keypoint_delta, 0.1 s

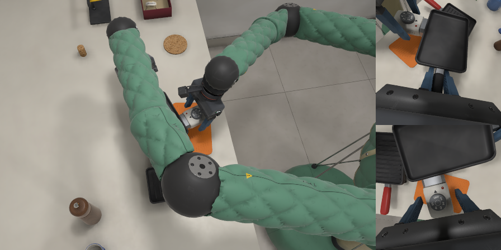R 60 915 432, -27 95 -14, -48 -1 88, 79. L -91 901 485, 27 82 -50, -86 -3 -52, 22. Camera 1017, 4 92 40, 100 -4 0

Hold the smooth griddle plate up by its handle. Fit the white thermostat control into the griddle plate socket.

R501493501 L498500501522498509484497486
